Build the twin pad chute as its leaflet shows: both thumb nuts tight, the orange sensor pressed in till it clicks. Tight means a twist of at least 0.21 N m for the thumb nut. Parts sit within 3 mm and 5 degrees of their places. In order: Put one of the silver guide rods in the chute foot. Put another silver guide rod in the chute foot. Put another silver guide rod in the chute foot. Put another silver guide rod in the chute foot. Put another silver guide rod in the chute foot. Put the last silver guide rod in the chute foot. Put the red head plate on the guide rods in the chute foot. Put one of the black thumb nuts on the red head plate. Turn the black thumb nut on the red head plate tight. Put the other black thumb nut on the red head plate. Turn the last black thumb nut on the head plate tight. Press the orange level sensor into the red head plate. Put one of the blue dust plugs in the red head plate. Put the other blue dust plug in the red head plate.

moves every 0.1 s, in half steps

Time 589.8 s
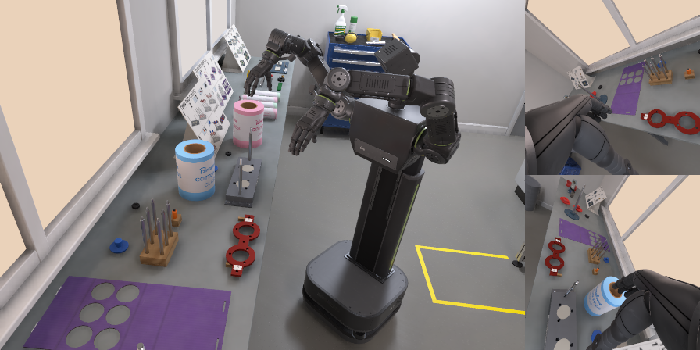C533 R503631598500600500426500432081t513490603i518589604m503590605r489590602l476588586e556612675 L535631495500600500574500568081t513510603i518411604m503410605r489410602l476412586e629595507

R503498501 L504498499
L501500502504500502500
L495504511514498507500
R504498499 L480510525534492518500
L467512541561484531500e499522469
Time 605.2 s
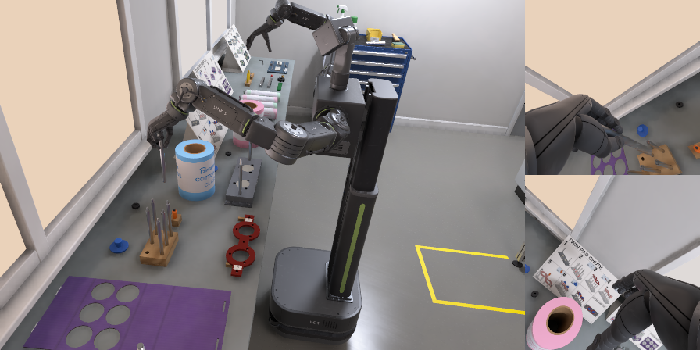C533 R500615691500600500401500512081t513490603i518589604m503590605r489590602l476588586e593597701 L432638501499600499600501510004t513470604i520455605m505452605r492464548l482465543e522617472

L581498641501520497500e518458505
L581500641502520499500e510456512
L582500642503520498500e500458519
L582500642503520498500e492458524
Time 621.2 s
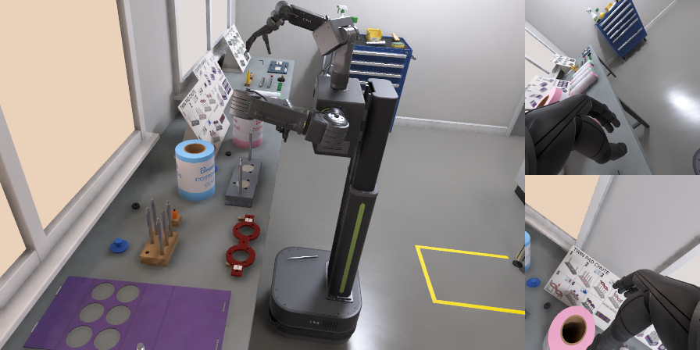C533 R500617685498598482401500513081t513490603i518589604m503590605r489590602l476588586e593599702 L534697633500600500497500400023t512479605i520443606m505443605r492466556l482467550e490627554

R497496408406510502500e506538520
R497480401389514499500e505546523
R498460398372516491500e502552525
R497440404355518481500e499560527
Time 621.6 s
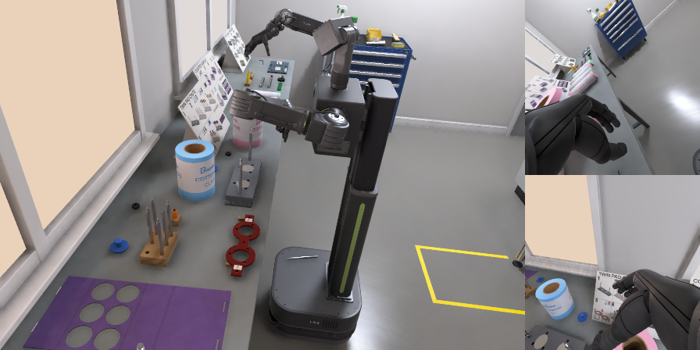C533 R498614667494570429402510517081t513490603i518589604m503590605r489590602l476588586e594605706 L534697633500600500497500400023t512479605i520443606m505443605r492466556l482467550e490627554

R494422418342520468500e494564528
R487408444329520452500e489566527
R478406474321516436500e483568525
R463418505316512420500
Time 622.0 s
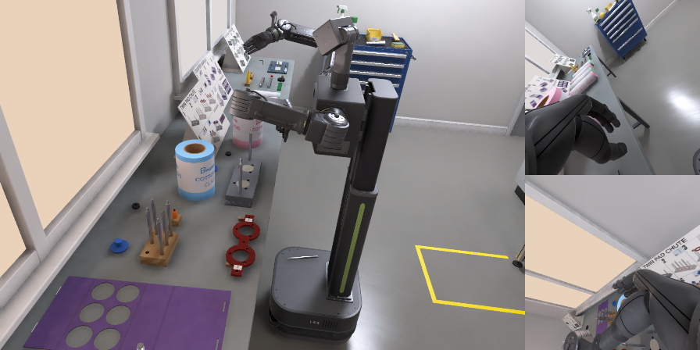C533 R496597655490483402410544502081t513490603i518589604m503590605r489590602l476588586e593616710 L534697633500600500497500400023t512479605i520443606m505443605r492466556l482467550e490627554

R444444532313506403500
R422480552311502388500
R400526563309500370500
R385582559309500356500
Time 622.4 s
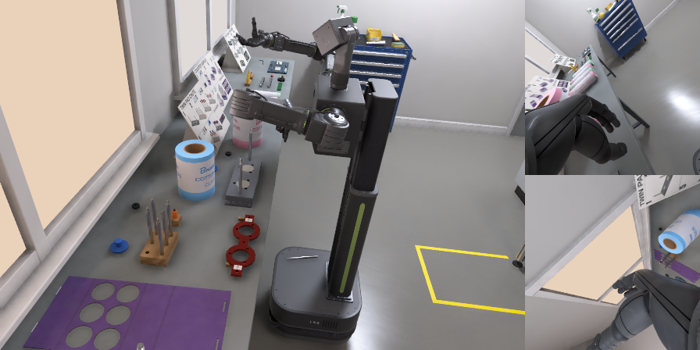C533 R483588665452419467445558439081t513490603i518589604m503590605r489590602l476588586e587627713 L534697633500600500497500400023t512479605i520443606m505443605r492466556l482467550e490627554

R387634539314500342500
R405668505330502337500
R440680470351504337500e422536501 Le503500501
R482674440376506342500e422522499
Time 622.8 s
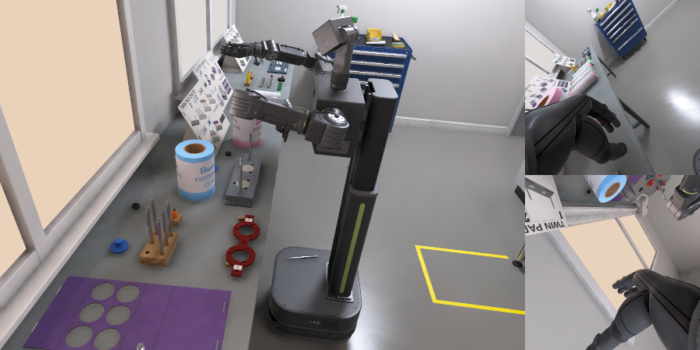C533 R463616672403493524476503403081t513490603i518589604m503590605r489590602l476588586e575637715 L534697633500600500497500400023t512479605i520443606m505443605r492466556l482467550e490626554

R521652419401508350500e427506495 Le501502502
R551628411424508359500e430498491 Le501502502
R572602414445508369500e433494489
R584576423461508382500e440488489 Le500502500
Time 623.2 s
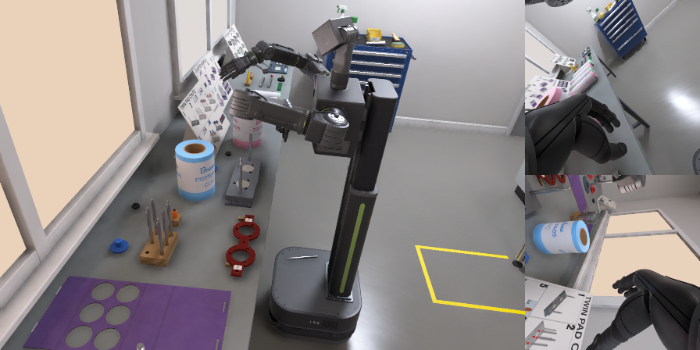C533 R470643658436576509461478411081t513490603i518589604m503590605r489590602l476588586e564637714 L534697633500600500497500400023t512479605i520443606m505443605r492466556l482467550e490627554

R585554437475508397500e449486488
R581534452486506413500e457486490
R571520465495504431500e465486490
R556510475497504449500e473490492
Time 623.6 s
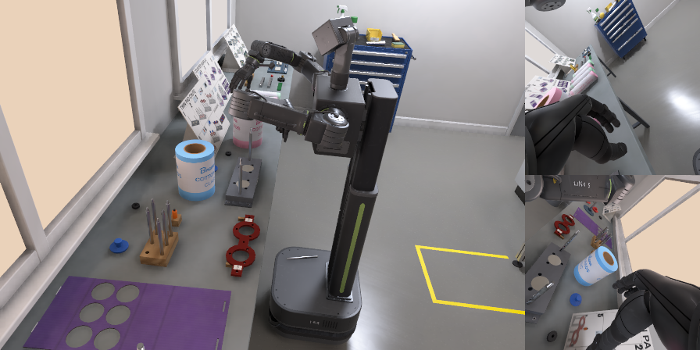C533 R485652648485599500449492415081t513490603i518589604m503590605r489590602l476588586e556635712 L534697633500600500497500400023t512479605i520443606m505443605r492466556l482467550e490627554

R537506483500502467500e482494495
R519502492e491496497
hold
R503498498
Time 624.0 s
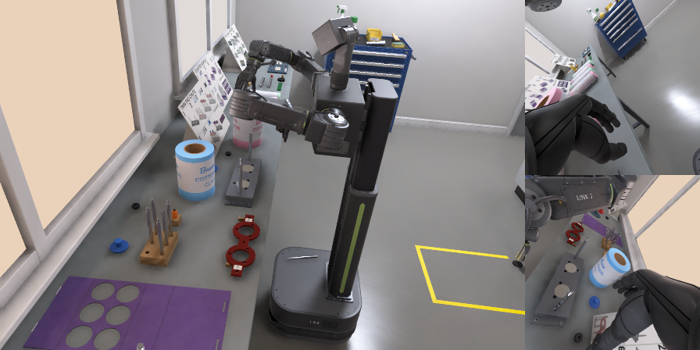C533 R490653647500600500447500415081t513490603i518589604m503590605r489590602l476588586e554634712 L534697633500600500497500400023t512479605i520443606m505443605r492466556l482467550e490627554

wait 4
R502496496
hold
hold
R502498496
hold
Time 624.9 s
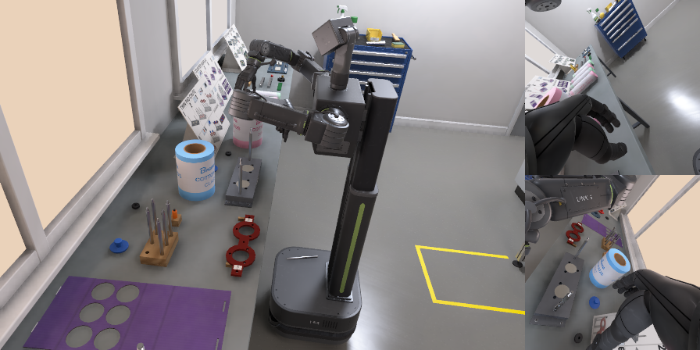C533 R490652646500600500447499415081t513490603i518589604m503590605r489590602l476588586e554634712 L534697633500600500497500400023t512479605i520443606m505443605r492466556l482467550e490627554

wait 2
Ri499500500m500489500r500496501
Ri497500500m500467492r500476499l501487505
Ri496500500m501452473r501449481l504461502
Ri496500500m502460461r502450459l506447481
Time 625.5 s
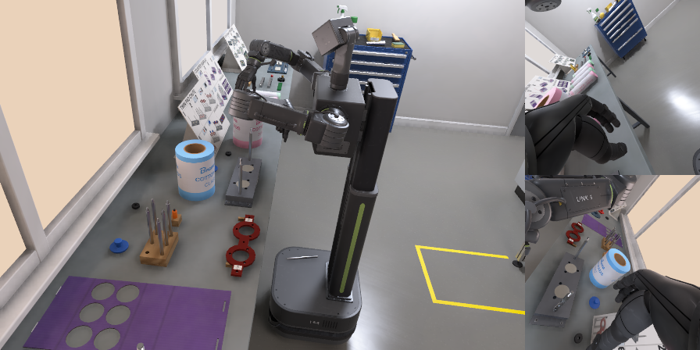C533 R490652646500600500447499415071t513490603i515589604m503557597r489564600l478573591e554634712 L534697633500600500497500400023t512479605i520443606m505443605r492466556l482467550e490627554

Rm502479466r503470459l504459462
Rr502492474l503483464
Rm500499493l501498482
Rr500500495l501500494
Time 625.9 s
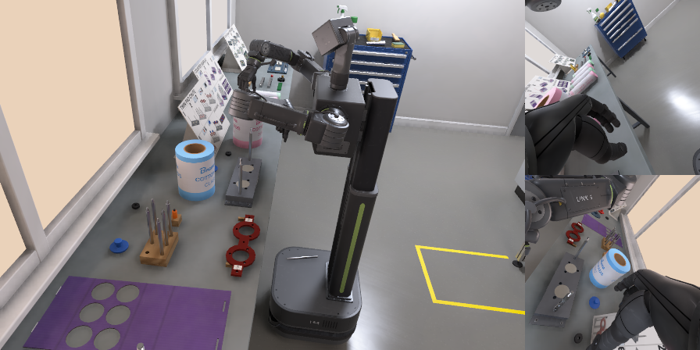C533 R490652646500600500447499415060t513489603i513588604m505536563r492533560l482532553e554634712 L534697633500600500497500400023t512479605i520443606m505443605r492466556l482467550e490627554

Rt500504501i500495501r500500496l500500497 L499498496t500503500i500496500m500497500
Rt500508500i500490497 L496492491
Rt500511496i500488491l500501499 L486480483501496502500t500503500m500497500e492504469
Rt500513490i500491489 L473464470501492502500e491498453
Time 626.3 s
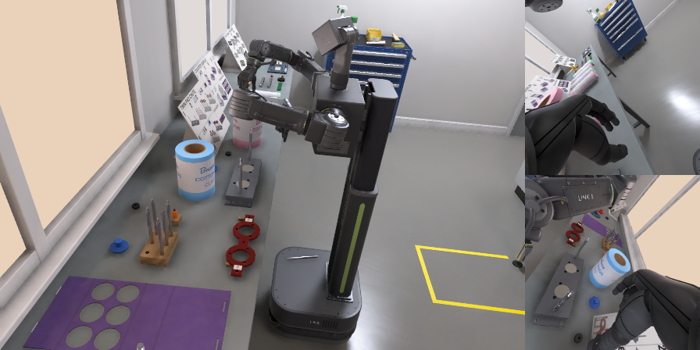C533 R491652646500600500447499415046t513497604i513576603m505537562r492533556l482532550e554634712 L533696632500600500498500400029t512481605i520439606m505440605r492466556l482467550e489627552

Rt500513487i500491488 L459448455500486500500e492482433
R502498496502500499500t500512490i500490494 L443430439500482500500
Rt501511495i501489497 L430416424500478500500
Rt501510498 L417400406498474501500
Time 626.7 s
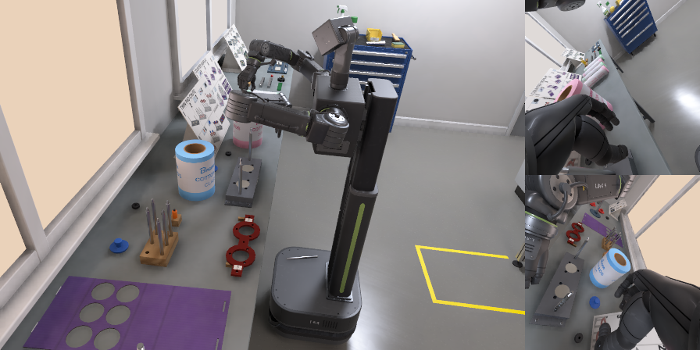C533 R490652646500600500447500415025t513513591i513564592m505537562r492533556l482533550e554633712 L524685623500600501507501400030t512482605i520439606m505439605r492466556l482467550e488621537

R504500495500500500500t501505499i501495499 L408392390498470501500
R508504490498498501500i501496500 L402386373498468501500
R514512481494494502500 L403388360500466500500e576454318
R523524466489488505500t500501500i500498500 L408396357499466498500
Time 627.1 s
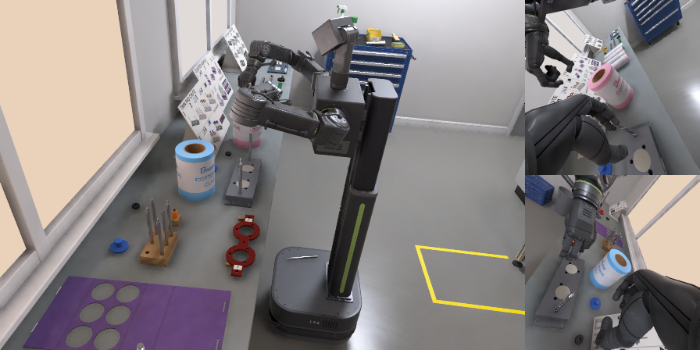C533 R491653645500600499448499414017t514518590i514558592m505537562r492533556l482533550e555634712 L507667603499600501526501403030t512482605i520439606m505439605r492466556l482467550e496610508

R533538452484480505500t500503500 L418410358499468498500
R544552435478474507500t499500500i500498499 L427420364497470499500
R552564423472470509500t500504499i501494498m500500499r500501498l500500499 L432428368497472499500
R558572414468466509500t500501500i500499500m501500500r500501500l500500499 L433432369497474499500e579522412
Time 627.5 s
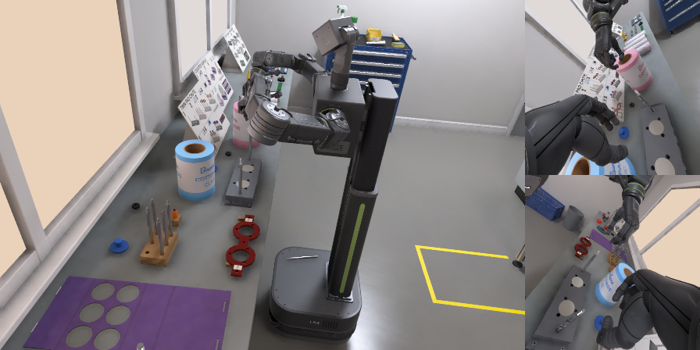C533 R497661635496599487461487409014t514520590i515556591m505537562r492534555l482533550e557637713 L493653580500600501543501410030t512482605i520439606m505439605r492466556l482467550e511612484

R565578409465464509500t500504499i500497499m500500499r500500499 L434434371498474501500e576522426
R570588406465462509500t500500501i499503501m500500501r500500501l500500501 L434434371498474501500e570516439
R577600410468464509500 L434434371498472501500e562514452
R585616422472470509500 L431434370497472499500e551510464
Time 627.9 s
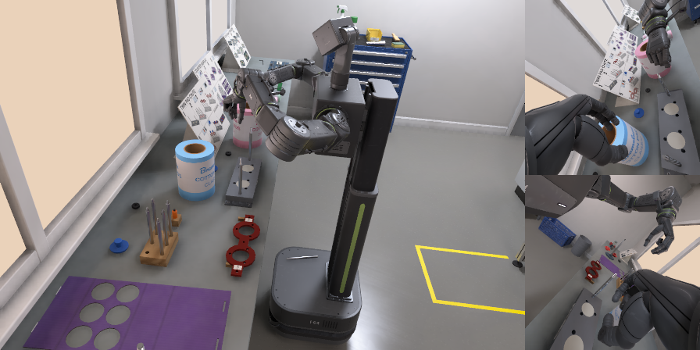C533 R508676618496594467482467407012t514522590i514556591m505536562r492534555l482533550e558644713 L481641558500600501556501417030t512482605i520439606m505439605r492466556l482467550e523615472

R592626439478478507500 L434434371497472499500
R592626458485484503500 L437436376497474499500
R589622472491490501500 L442440387498476501500
R584616483496494501500 L450450403498480501500e513498494
